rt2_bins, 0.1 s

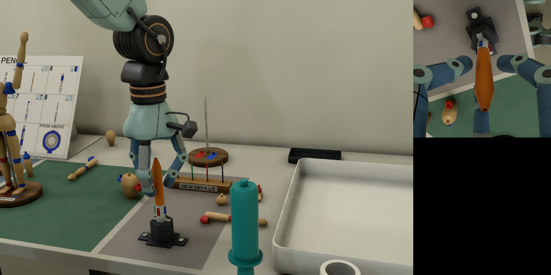R 351 -65 876, 0 0 -100, -80 60 0, 30, tips 0 -20 147, 21 15 147, -20 10 148. Base. Camera -174 -542 1202, 78 54 -33, 56 -83 -4

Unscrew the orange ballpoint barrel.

0 128 129 128 128 128 85 213 128 128 128 128 127 127 128 128 128 128 128 128
